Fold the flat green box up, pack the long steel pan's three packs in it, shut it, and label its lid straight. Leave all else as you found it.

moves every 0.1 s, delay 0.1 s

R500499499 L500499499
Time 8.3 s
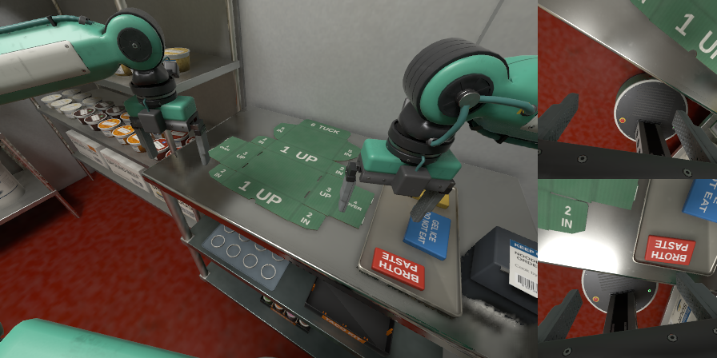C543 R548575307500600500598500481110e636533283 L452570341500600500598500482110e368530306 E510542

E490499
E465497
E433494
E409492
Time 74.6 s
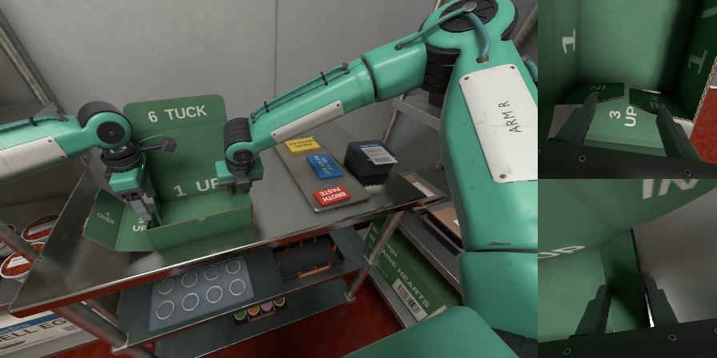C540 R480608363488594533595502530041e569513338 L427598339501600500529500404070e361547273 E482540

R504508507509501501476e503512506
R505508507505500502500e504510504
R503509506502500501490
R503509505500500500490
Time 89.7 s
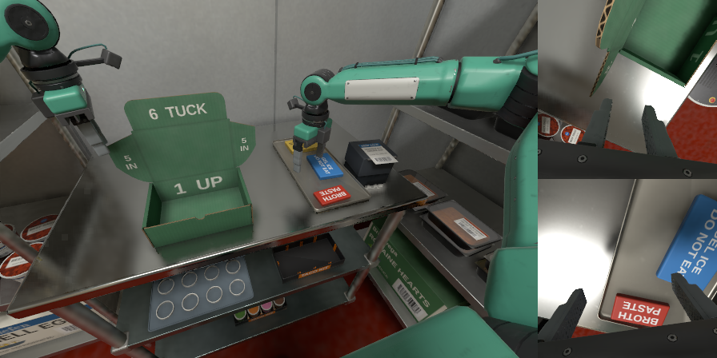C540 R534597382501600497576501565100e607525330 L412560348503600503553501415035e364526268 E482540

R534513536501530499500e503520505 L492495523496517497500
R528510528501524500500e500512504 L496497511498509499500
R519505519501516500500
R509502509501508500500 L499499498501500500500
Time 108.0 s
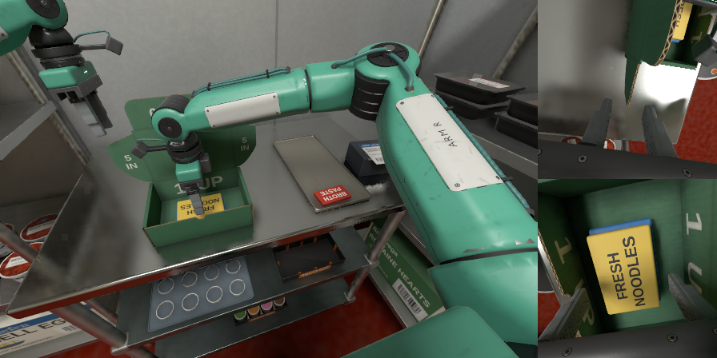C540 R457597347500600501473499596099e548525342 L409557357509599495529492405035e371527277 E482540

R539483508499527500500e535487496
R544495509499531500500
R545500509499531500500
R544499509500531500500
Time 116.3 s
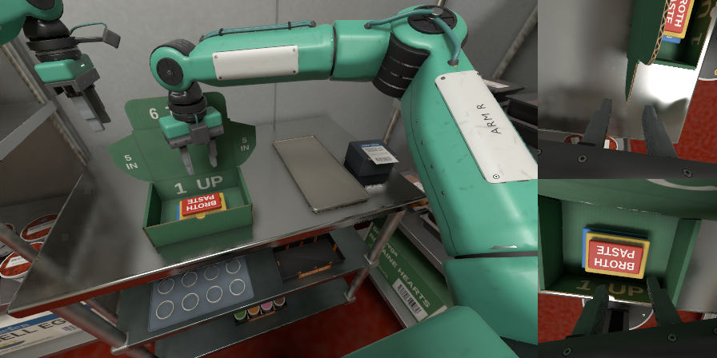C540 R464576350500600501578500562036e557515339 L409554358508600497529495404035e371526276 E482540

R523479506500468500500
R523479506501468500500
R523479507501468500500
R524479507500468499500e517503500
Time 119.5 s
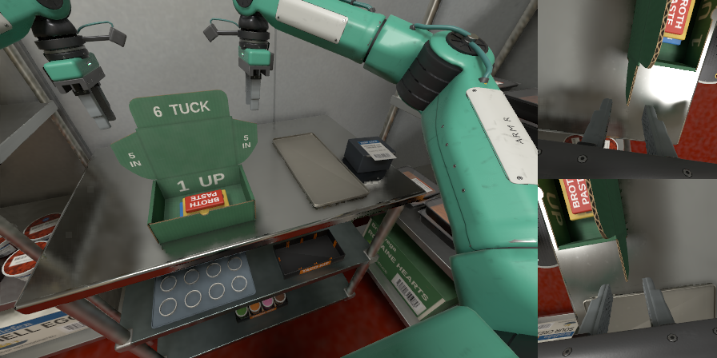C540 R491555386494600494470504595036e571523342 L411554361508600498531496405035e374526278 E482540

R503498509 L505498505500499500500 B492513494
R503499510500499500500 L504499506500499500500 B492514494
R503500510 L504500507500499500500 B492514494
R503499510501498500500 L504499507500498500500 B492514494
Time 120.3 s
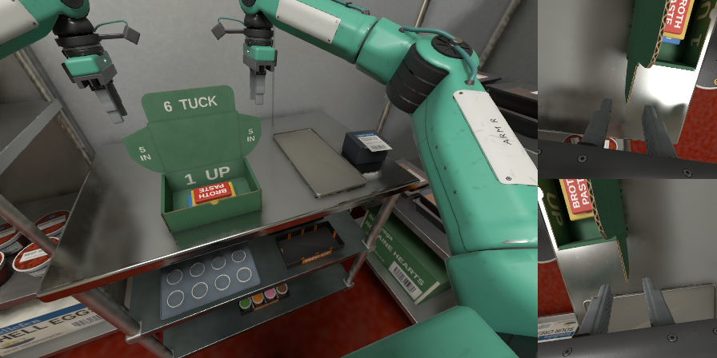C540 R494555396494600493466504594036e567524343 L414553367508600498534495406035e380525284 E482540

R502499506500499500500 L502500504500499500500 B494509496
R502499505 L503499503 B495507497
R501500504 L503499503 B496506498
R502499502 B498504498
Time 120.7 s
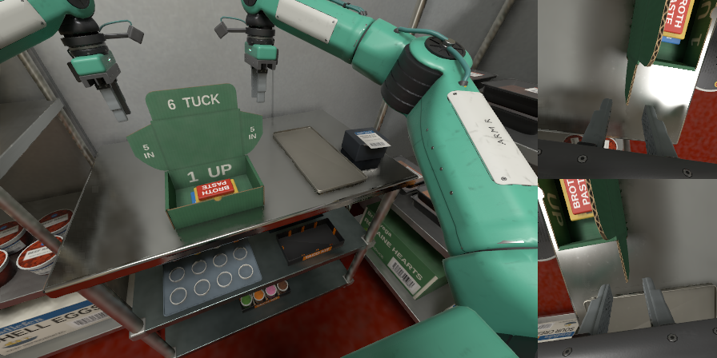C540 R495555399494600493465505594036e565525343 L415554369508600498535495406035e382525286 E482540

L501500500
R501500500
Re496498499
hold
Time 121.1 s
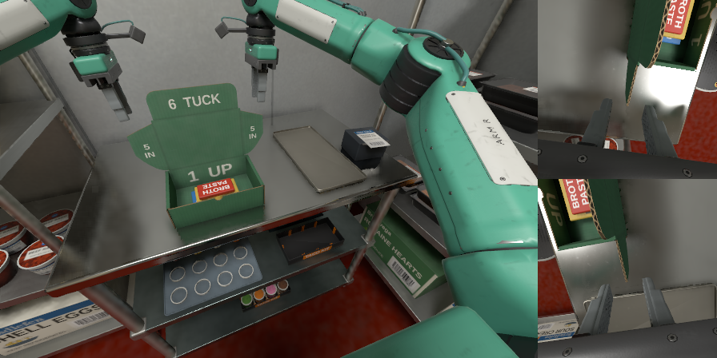C540 R495555399494600493465505594036e564525343 L416554370508600498535495406035e383526286 E482540

L500498498
hold
hold
hold
R499509498 L501509498
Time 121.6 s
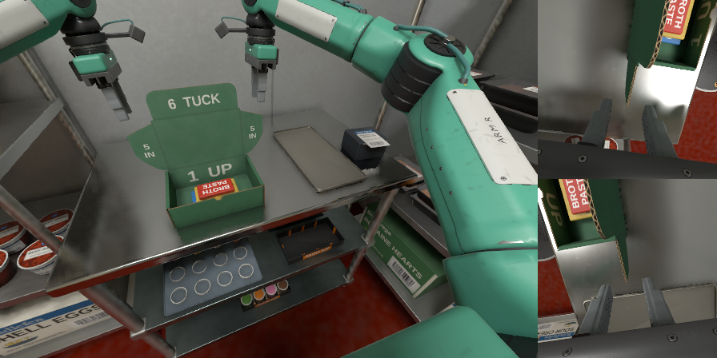C540 R495555399494600493465505594036e564524342 L416553370508600498535495406035e383525286 E482540

R497519496 L501520497
R496530496 L501531497
R496534496 L502535498
R498532497e503514504 L502532498e494515501
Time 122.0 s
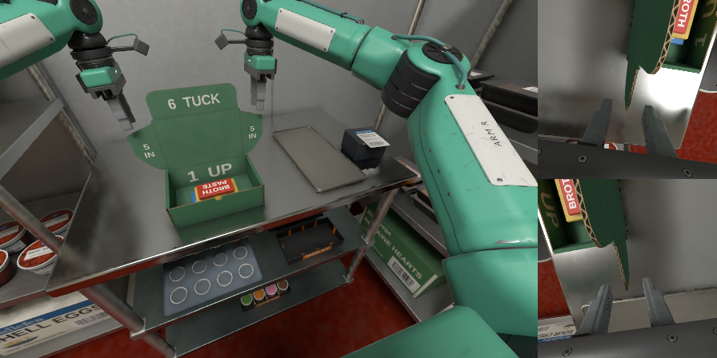C540 R494562399494600493465504594036e566527344 L416561370508600498535496406035e380530286 E482540

R500524497501500500464 L503524498500500500464
R500512497 L502512498
R500503498500499500500 L501503498
R500499499
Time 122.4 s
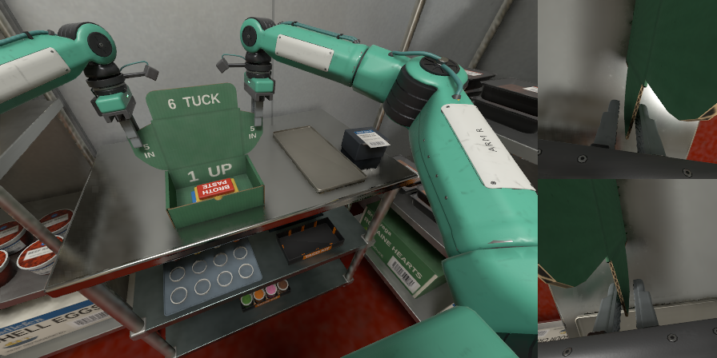C540 R493573398495600494465504594005e569532344 L417572369508600498535495406008e377534285 E482540

R500499498500501500500 L500499498500499500500
R501499495500507500500 L502499496500493500500
R502498492501514500500 L503499493500485500500
R502498489501522500500 L506499490500478501500
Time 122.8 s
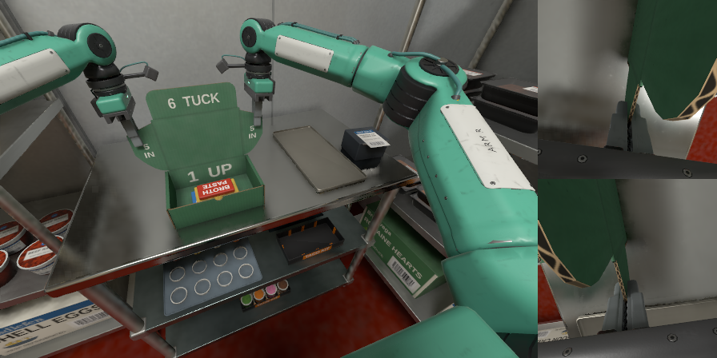C540 R493573397495600494469504595002e569532344 L417572369508600499539496408002e377534285 E482540

R502498486501528500500e509495497 L508499488501472501500e494495494
R501498485501531500500e509493496 L509499487501470501500e495493494
R499498484501532500500e507493497 L511499488501469501500e498494495
R498499484501532500500e505494497 L512499489501468501500e500495498
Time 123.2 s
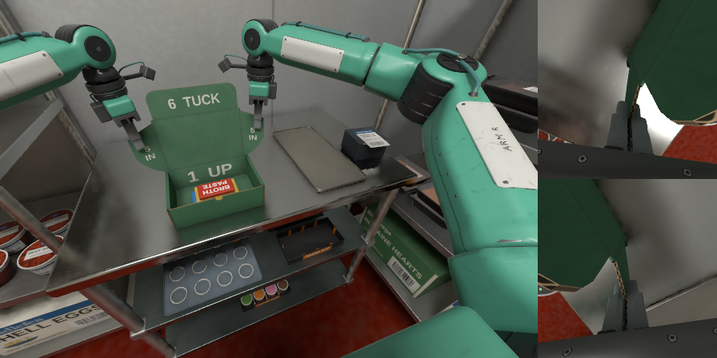C540 R494573393494600499506502600002e575529343 L419572365505600503570498429002e374532281 E482540

R497499485501531500500e502494498 L513499491501469500500e502494499
R495499486500531500500e498495499 L513499493500469500500
R493499487499531500500e494493499 L513499495500469500500
R492499488499531500500 L514499496500469500500
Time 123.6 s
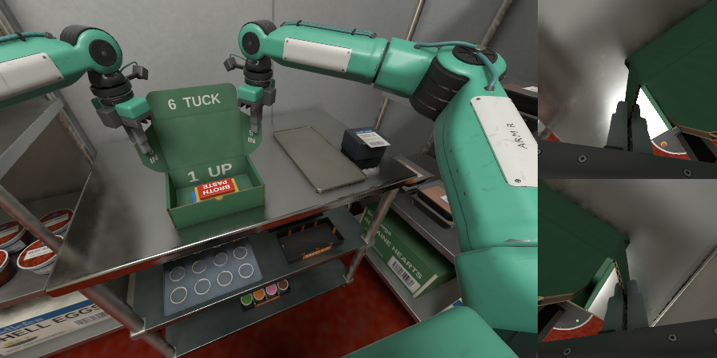C540 R493573387494600504550500586002e578526341 L424572361502600507595500468002e373529280 E482540

R491499489499531500500 L514499498500469500500
R490499490500531501500 L514500499501469500500
R490500489501530502500e492492498 L515500499502470500500
R492503486506527505500 L515503495508474501500
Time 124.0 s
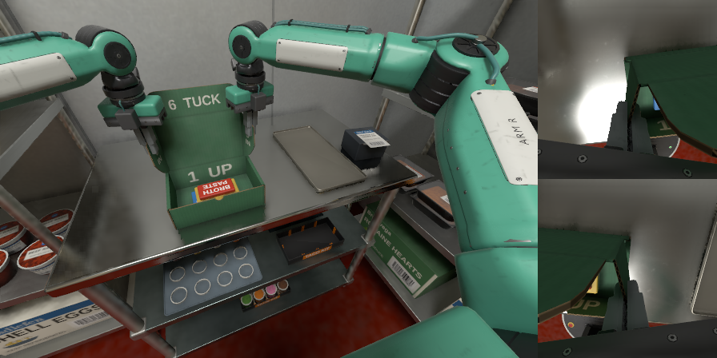C540 R489573383496600507584499555002e576523341 L430572361499600507599500514002e376526281 E482540

R496507483512522507500 L514507490515479504500e497490492
R502513481520512510500 L512513484522488507500e490490486
R507517480525503510500 L509518481526497510500e487493484
R509521481527498510500 L507522481527502511500e488497486
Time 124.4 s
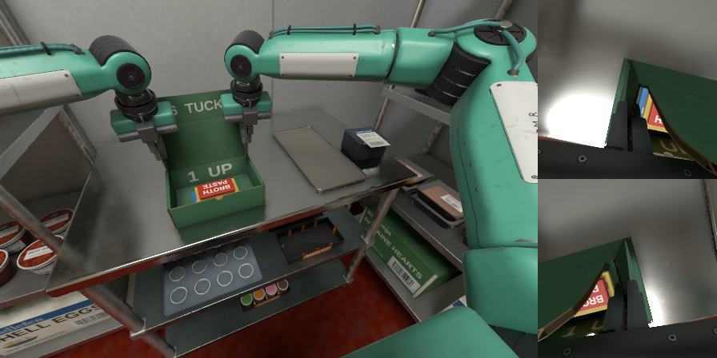C540 R487577377491596528596501526002e582519338 L435575357489596527590498544002e375522277 E482540

R508523484527496509500 L505524482527504512500e493502493
R507525487528497508500 L503526484527503513500
R506525489527498508500 L503526487526502511500
R504522492522499508500 L502523491523502509500
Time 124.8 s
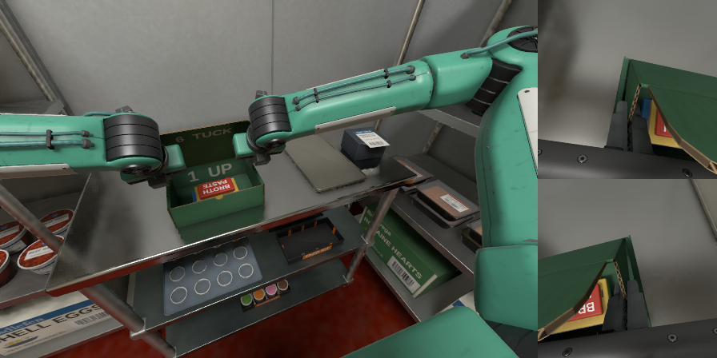C540 R490586371477573564595503532002e592522336 L437585351475573563592498539002e371522274 E482540

R502516495516500506500 L502517494517501506500
R500508497509500504500 L501509496509500503500e504509509
R500502498 Le502502503
L500500498500501499500
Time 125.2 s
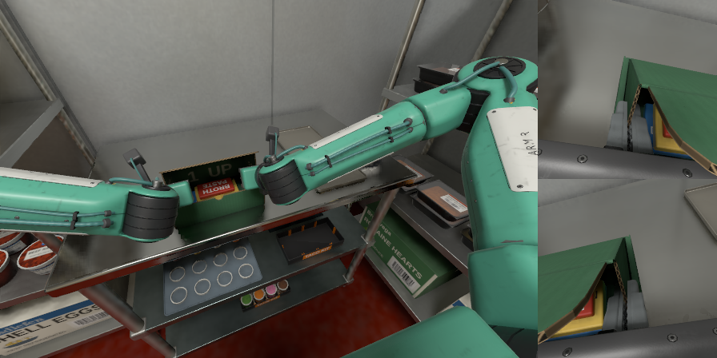C540 R491594368470551580594503533002e592531339 L438592348469552580593498538002e373527279 E482540

hold
hold
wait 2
R500499500500500500520
hold
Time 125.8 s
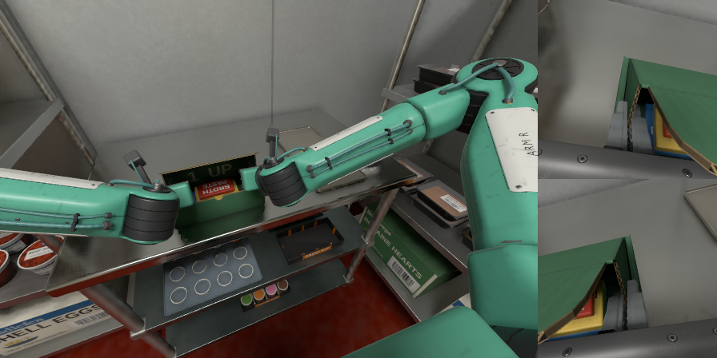C540 R491594368470551580594503534002e592531339 L438592348469552580593498537002e373527279 E482540

hold
hold
R501496494
R504492487
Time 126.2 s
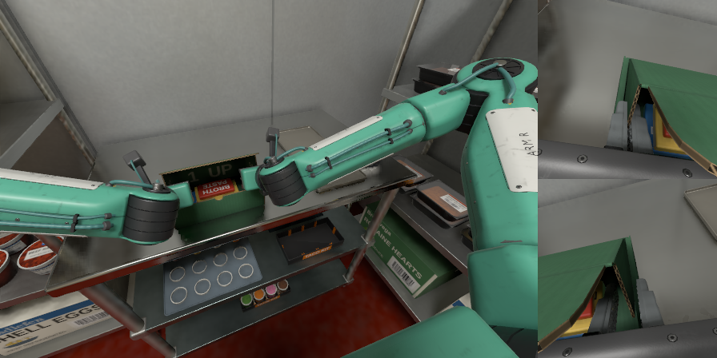C540 R491594368470551580594503533022e592531339 L438592348469551580593498537002e373527279 E482540

R510487481
R517485480e516491490
R527487489e530495485
R538493503e546504478
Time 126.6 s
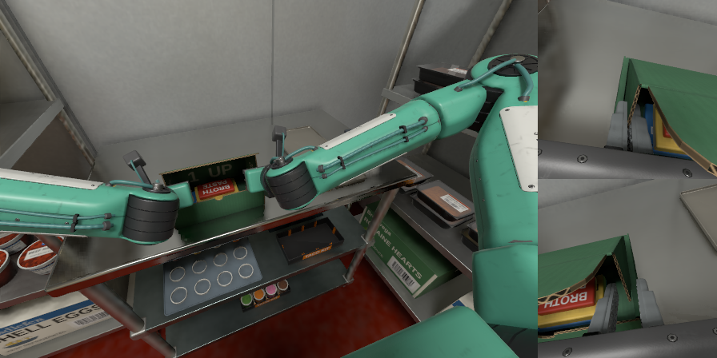C540 R495589362470551580594503534022e596529337 L438592348469551580593498537002e373527279 E482540

R539495513497495495514
R530490514494488488500
R517485510491482483518
R506483506490479480500 L500500499500500500500
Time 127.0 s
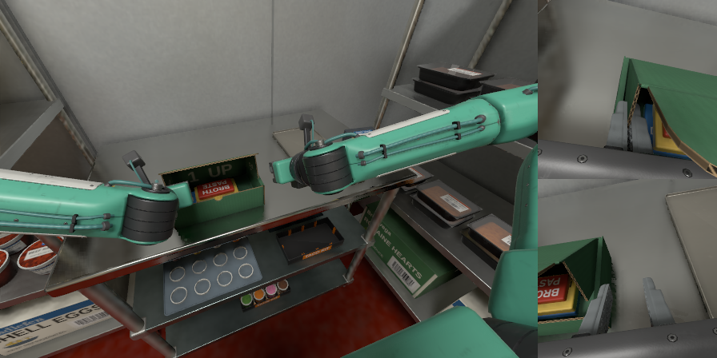C540 R510586365468557575591497541036e616529325 L437592348469552580593497537002e372527279 E482540

R500483504490479480515
R498483503490479480500
R499484503490478480514
R499484503490478480500
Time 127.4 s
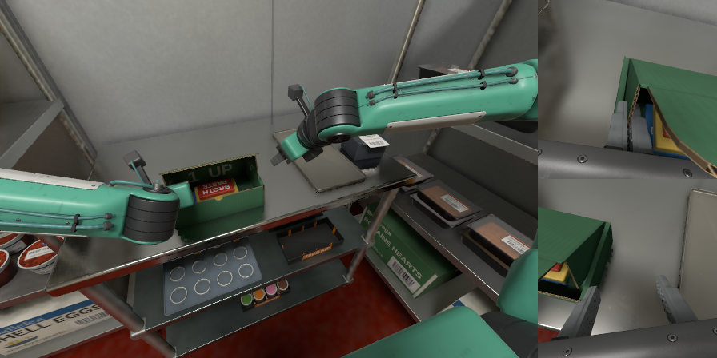C540 R511579368467577555571482568065e618520319 L438592348469551580593498537002e373527279 E482540

R499484503489478480515e476481507
R498485502489478480500
R496485501487478481515
R493487499485479483500
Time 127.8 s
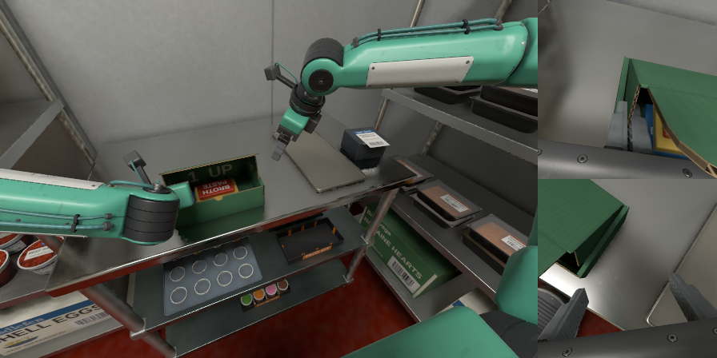C540 R511573370478592531539479590095e610512321 L438592348469551580593498537002e373527279 E482540

R488489497483479485500
R484490495480480488500
R480492493477482490500e451501521
R477494491475483492500e447505522
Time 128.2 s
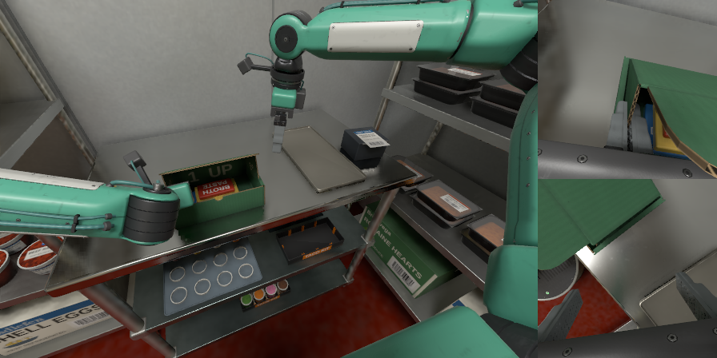C540 R507568369494600501507499600110e594510329 L438592348469551580593498537002e373527279 E482540

R475495490475484493500e445511522
R475496489474485494500e443517521
R476497489476487495500e446519517
R478498490480490496500e452518512
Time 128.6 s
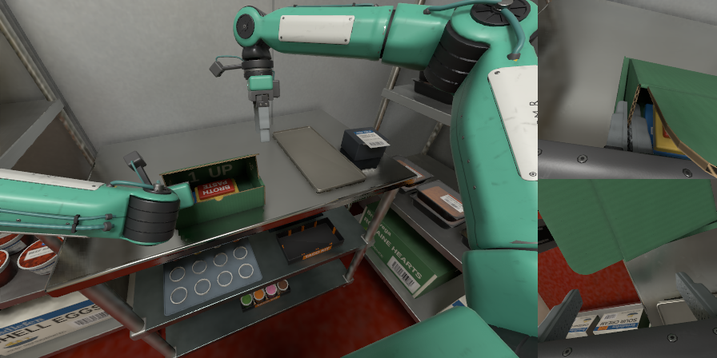C540 R497566366508593464485537592110e572514337 L438592348469551580593498537002e373527279 E482540

R480498490483491496500e455512506
R477499488486492496500e450497497
R466502481492493498500e452493493
R458506475499495500500e460499494
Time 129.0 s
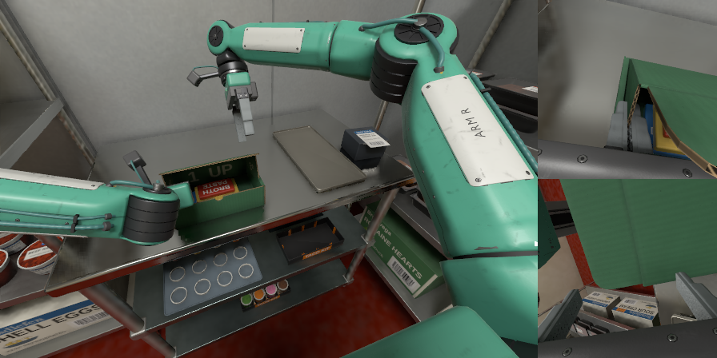C540 R487565362520579442476561575110e552517339 L438592348469551580593498537002e373527279 E482540

R458511472505498502500e472499494
R467514475509500504500e486493493 L500499499500500499520
R483514481512500506500
R496513489512500505500
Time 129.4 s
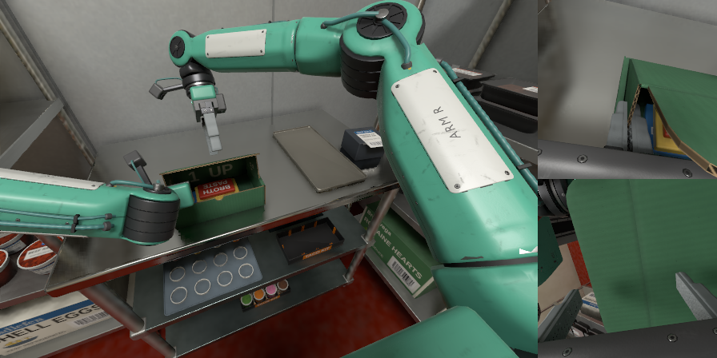C540 R470569352521582447471557577110e540514336 L438592348469551580593498537005e374527279 E482540

R502507494507500503500
hold
hold
R501500499
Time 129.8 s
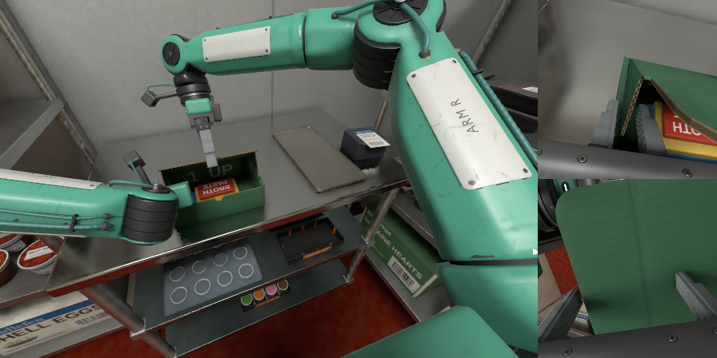C540 R469573349517588456469547583110e544510335 L438592348470552580593497537022e373527279 E482540

hold
hold
L504494491
L506489483
L503485476e497490492
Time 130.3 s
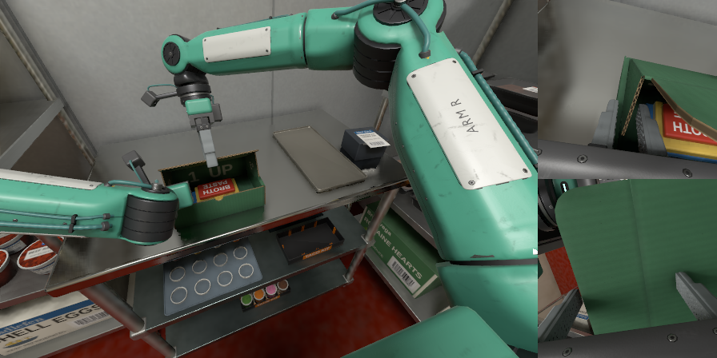C540 R469573349517588456469547583110e544511335 L438592346470552580593497537022e373527279 E482540

L495485473e491489485
L478490475e477495472
L463496482498502501540e466502458
L460501497491508504540
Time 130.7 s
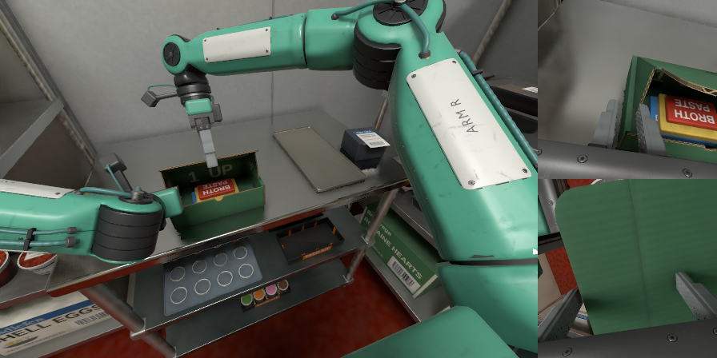C540 R469573349517588456468547583110e544511335 L435587336470552580593497537022e368523272 E482540

L466502512485514507540
L475502523481518509527
R501500499500500501500 L482503528479520510500
L485503530478521510500e507485499
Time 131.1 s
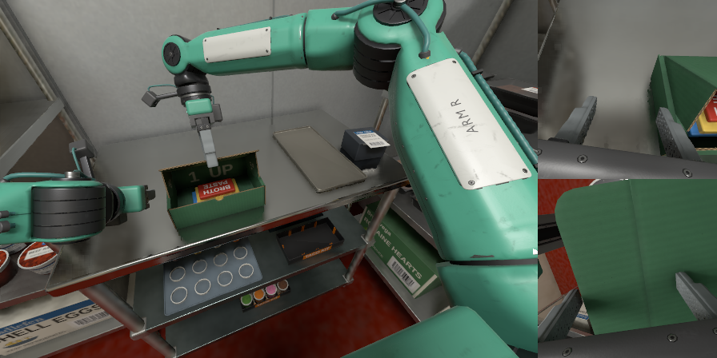C540 R469573349517588456469547583110e544511336 L420588340478564574598511519070e357523255 E482540

L486502530479521510500e512485508
L486502529479521510500
L485503530479522510540
L487504532480523508500
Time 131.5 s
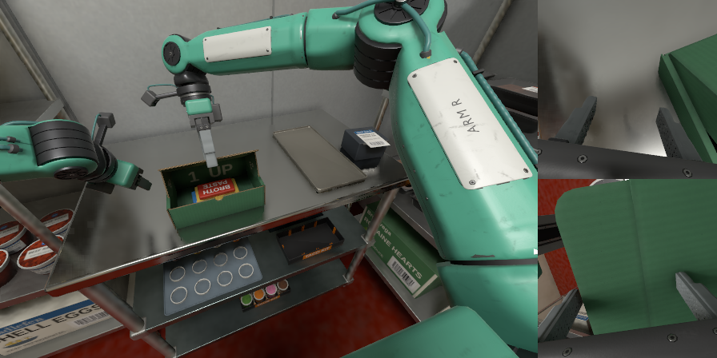C540 R469573349516589457468546583110e544511335 L413589353488582555595525483070e361517256 E482540

L491505534482525505500
L496507537486527501500
L500509540490529497500
L504509541493529492500
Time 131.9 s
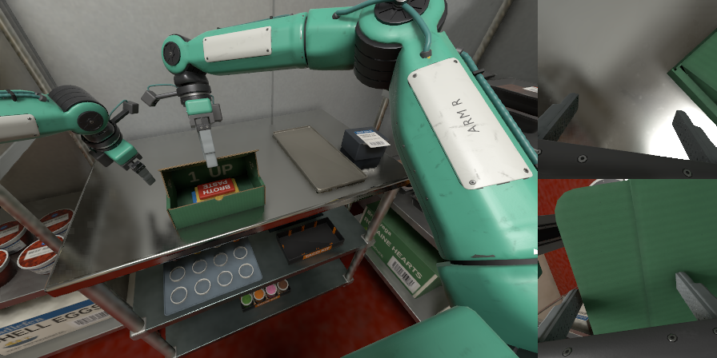C540 R469573349516589457468546583110e544510335 L409591368498594534580522444110e367522268 E482540

L508509542495528489500e521537539
L512510542496527488500
L518511541497525489500
L530513534499519492500
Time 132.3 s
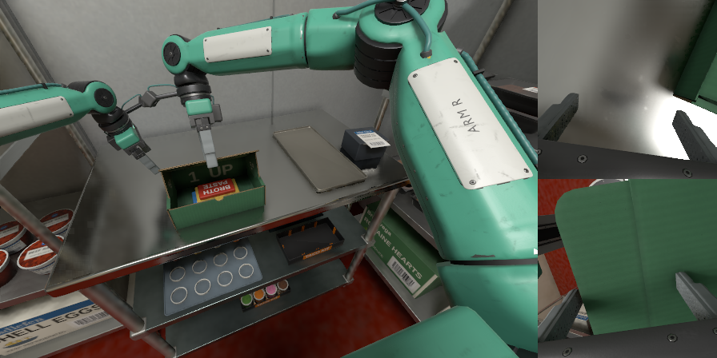C540 R469573349516589457468546583110e545511335 L412596386524595520552505415110e376537284 E482540

R502500499 L543513527500511495500
R503505496503500501500e504505503 L551512520e545514528
R504511493506500502500e512508506 L553512516500501500500e544509524
R503514495507501503500e510508506 L550510514e541509520
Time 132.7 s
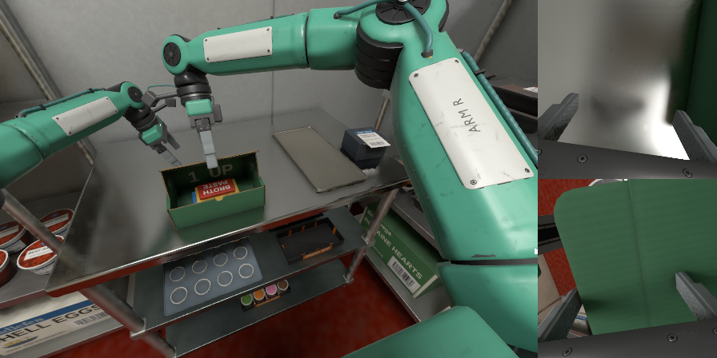C540 R469574348516589458468545584110e546510335 L428602398536593512535499406110e394547299 E482540

R501512500505501502500 L545510511e538510516
R499509503 L534506503
R498506504501500500500 L523502495
L513500492501500500500
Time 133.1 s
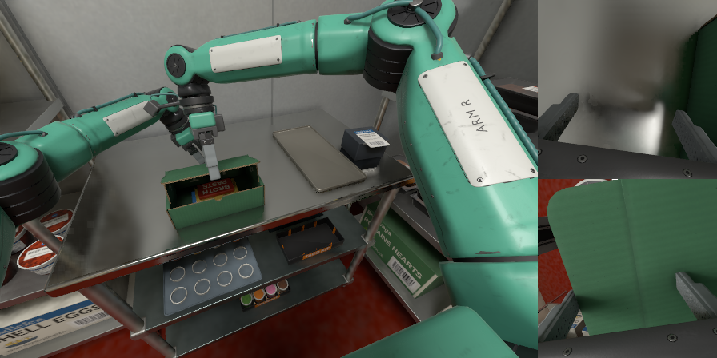C540 R469578348513593465467537587110e548512337 L447606403535593512535499406110e406550305 E482540

R498502501 L510500491
L506499493
hold
hold
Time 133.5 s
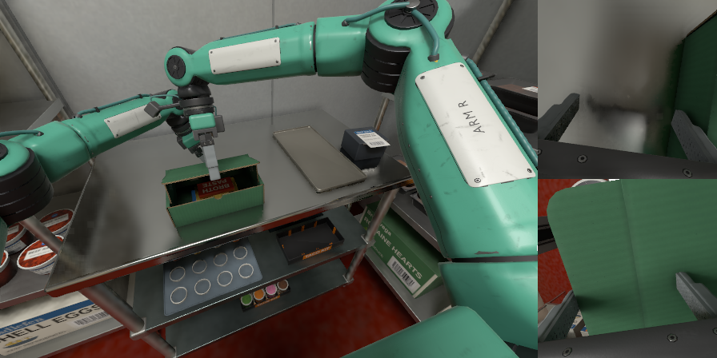C540 R469579349513593466467537587110e548512337 L451606401535593513535500406108e404549304 E482540

hold
R500501501507500503500
R500502501515500506500
R500504501523500509500e518479489
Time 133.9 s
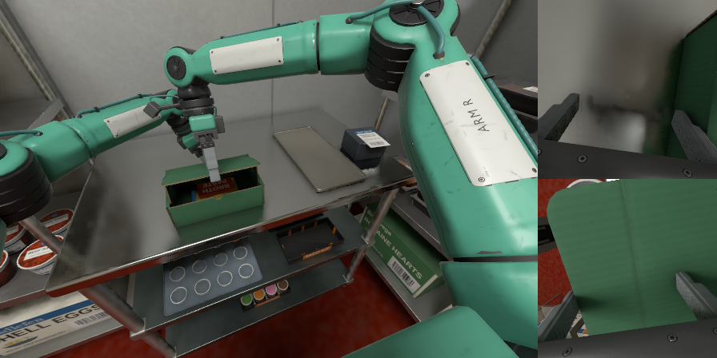C540 R469579348511595471467531589110e549512336 L451606401535593513535500406108e405549304 E482540

R500508502528500511500e519474485
R498512506530500512500e515476485
R496514512528500511500e508481487
R494514518522500509500e500489492
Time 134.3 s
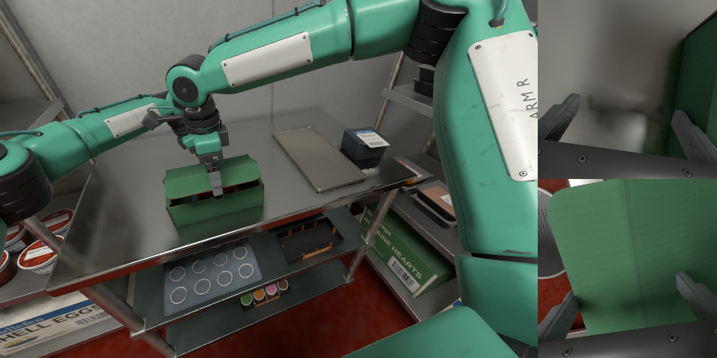C540 R468583349497600509465490593110e557501331 L451606401535593514535501406108e404549304 E482540

R492512520514500506496e494498498
R492509521e491507505
R492507521500500500489e490514510
R492505521495500498500e488519513
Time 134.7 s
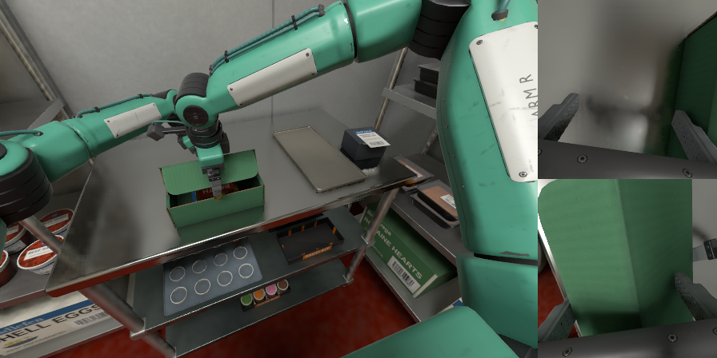C540 R465587358490596526466472590103e556499329 L451606401535593513535500406108e404549304 E482540

R492511520492500496490e486523515
R493508519496500498460e488516510
R495505512500500500470
R501506498498500499500
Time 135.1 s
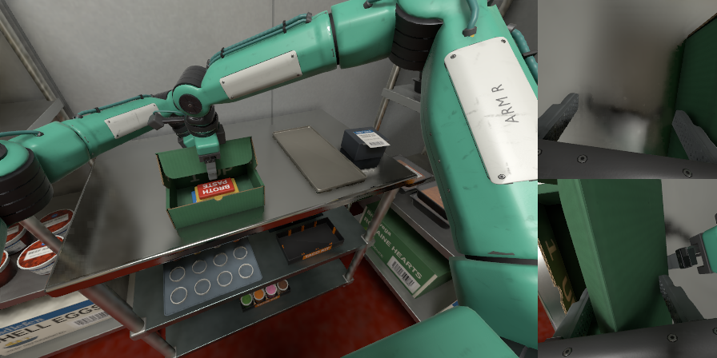C540 R462587366490597524466474590062e553503332 L452607400535593513535500406110e404549304 E482540

R504506490494500497514
R506508486491500496500
R505508486491500496508
R506512485493500497500
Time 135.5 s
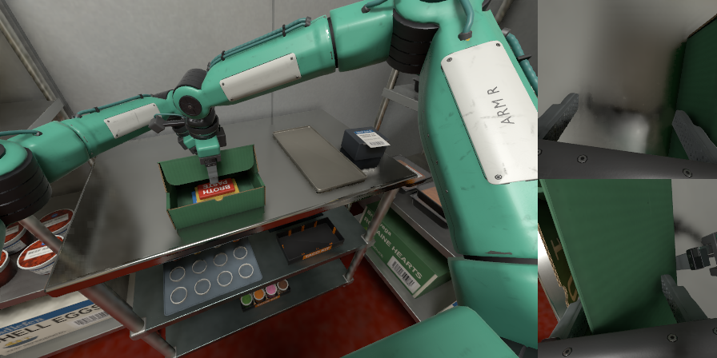C540 R464590363493598518466481592086e553504333 L451606400535593513535500406110e404548304 E482540

R505514486495500498504
R505516487e497507504
R504515490496499498500e496507504
R502510493
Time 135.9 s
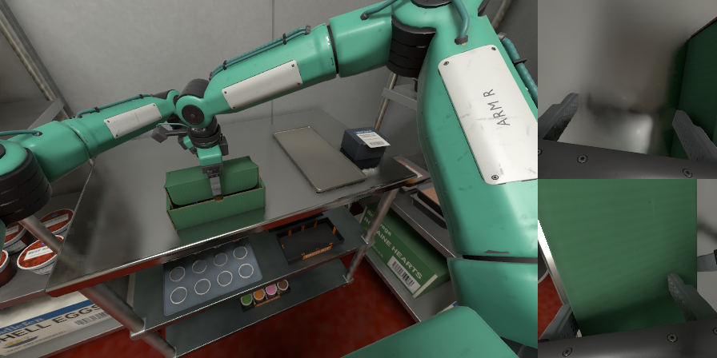C540 R465594359494599515466484593092e553506334 L451607400535593513535500406110e404548304 E482540

hold
R501505496
hold
R501503496496500498514 L498498499
R501497496492500497500 L492492502
